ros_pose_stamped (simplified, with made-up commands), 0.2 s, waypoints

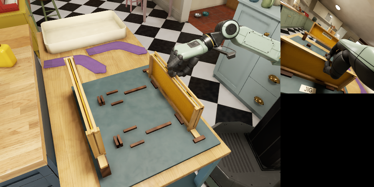R 593 7 150, 40 16 -90, 87 23 43, 0, tips 22 44 128, 25 66 131, 8 54 76, -14 45 71. Base. Camera 756 577 658, -3 -68 -73, -100 4 1
pose: {position: {x: 0.5930, y: 0.0074, z: 0.1497}, orientation: {x: 0.590, y: 0.776, z: 0.191, w: 0.113}}
gripper: {position: 0.0000}
thumb: {thumb_x: 0.0219, thumb_y: 0.0442, thumb_z: 0.1284}
index: {index_x: 0.0246, index_y: 0.0659, index_z: 0.1311}
middle: {middle_x: 0.0085, middle_y: 0.0543, middle_z: 0.0760}
ring: {ring_x: -0.0136, ring_y: 0.0451, ring_z: 0.0708}
base: {forward: 0.0000, left: 0.0000, turn_left: 0.000}

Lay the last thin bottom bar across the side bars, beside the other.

pose: {position: {x: 0.5931, y: 0.0063, z: 0.1483}, orientation: {x: 0.603, y: 0.791, z: 0.091, w: 0.053}}
gripper: {position: 0.0005}
thumb: {thumb_x: 0.0250, thumb_y: 0.0616, thumb_z: 0.1186}
index: {index_x: 0.0287, index_y: 0.0491, index_z: 0.1205}
middle: {middle_x: 0.0085, middle_y: 0.0543, middle_z: 0.0759}
ring: {ring_x: -0.0136, ring_y: 0.0454, ring_z: 0.0706}
base: {forward: 0.0002, left: 0.0000, turn_left: 0.000}
